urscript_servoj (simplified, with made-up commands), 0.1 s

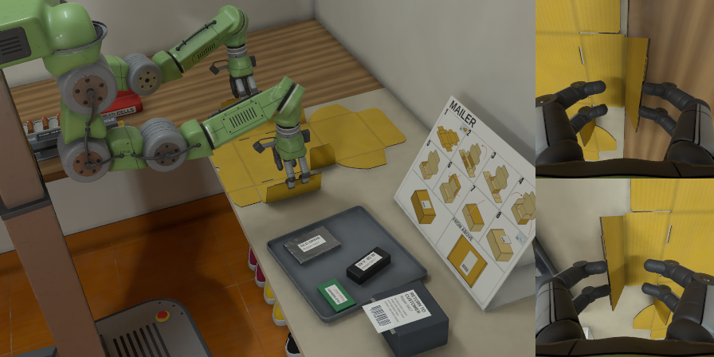R joints 3 -16 81 37 51 -126 -40, 513 -191 71, 2 12 -99, 12 99 12, 44, tips 18 -28 129, 18 32 131, -18 31 131, -18 -28 128. L joints 7 12 43 53 62 -141 -47, 568 228 72, -1 -12 -99, 12 99 -12, 44, tips 19 29 129, 18 -31 131, -18 -32 131, -18 28 128. Torso joints 707. Base. Camera -62 -1528 1134, 29 75 -59, 90 -42 -10
right: servoj([0.0525, -0.2723, 1.4098, 0.6404, 0.8920, -2.1942, -0.7009])
right: rq_move(166)
right: set_thumb([0.018, -0.028, 0.129])
right: set_index([0.018, 0.032, 0.131])
right: set_middle([-0.018, 0.031, 0.131])
right: set_ring([-0.018, -0.028, 0.128])
left: servoj([0.1214, 0.2110, 0.7429, 0.9337, 1.0746, -2.4600, -0.8239])
left: rq_move(166)
left: set_thumb([0.019, 0.029, 0.129])
left: set_index([0.018, -0.031, 0.131])
left: set_middle([-0.018, -0.032, 0.131])
left: set_ring([-0.018, 0.028, 0.128])
set_torso([0.707])
set_base([0.000, 0.000, 0.0000])

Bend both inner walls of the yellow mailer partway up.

right: servoj([0.0243, -0.2465, 1.3740, 0.6204, 0.9062, -2.1502, -0.6939])
right: rq_move(172)
right: set_thumb([0.018, -0.026, 0.131])
right: set_middle([-0.018, 0.032, 0.131])
right: set_ring([-0.018, -0.028, 0.130])
left: servoj([0.0966, 0.2107, 0.7288, 0.9177, 1.0897, -2.4262, -0.8135])
left: rq_move(172)
left: set_thumb([0.019, 0.026, 0.131])
left: set_index([0.018, -0.032, 0.131])
left: set_ring([-0.018, 0.029, 0.131])
set_torso([0.706])
set_base([0.000, 0.000, 0.0001])
